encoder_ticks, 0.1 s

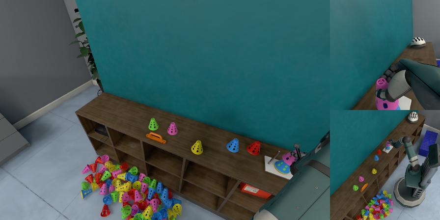R joints 51 43 112 -37 65, 496 -486 168, 80 -12 -59, -14 -99 2, 29, tips 16 25 124, 21 67 125, 4 71 125. Torso joints 515. Base. Camera 25 177 834, 76 4 -65, 5 -100 0
2632,2533,3318,1631,2793,29,16,25,124,21,67,125,4,71,125,515,0,0,2048

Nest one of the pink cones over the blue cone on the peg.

2632,2597,3301,1583,2792,14,16,33,123,20,64,124,4,67,124,515,0,0,2048
